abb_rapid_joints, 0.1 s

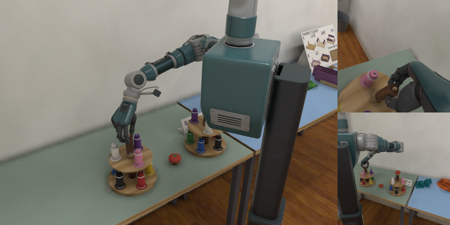R joints 69 48 -91 106 95 -48 -41, 444 -42 211, -1 0 -100, 0 100 0, 22, tips 15 27 124, 25 64 126, 5 63 125, -10 43 56, -22 42 51. Torso joints 869. Base. Camera -110 793 885, 36 -79 -50, -91 -41 -1
MoveAbsJ [68.6,48.0,-90.9,106.1,95.4,-47.6,-41.4], vmax, fine, tool0;
g_MoveTo 21.9;
Set_thumb [14.7,26.7,124.2];
Set_index [24.6,64.0,125.5];
Set_middle [5.5,63.3,124.8];
Set_ring [-10.4,43.3,55.8];
Set_little [-22.2,42.1,51.0];
Set_torso [868.5];
Set_base [0.0,0.0,0.0];

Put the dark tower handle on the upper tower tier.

MoveAbsJ [68.6,48.1,-90.9,106.1,95.4,-47.6,-41.4], vmax, fine, tool0;
g_MoveTo 6.9;
Set_thumb [17.1,44.9,119.3];
Set_index [22.5,52.6,122.1];
Set_middle [5.4,57.1,122.5];
Set_ring [-10.5,43.6,55.6];
Set_little [-21.5,41.3,50.7];
Set_base [0.0,0.2,0.0];
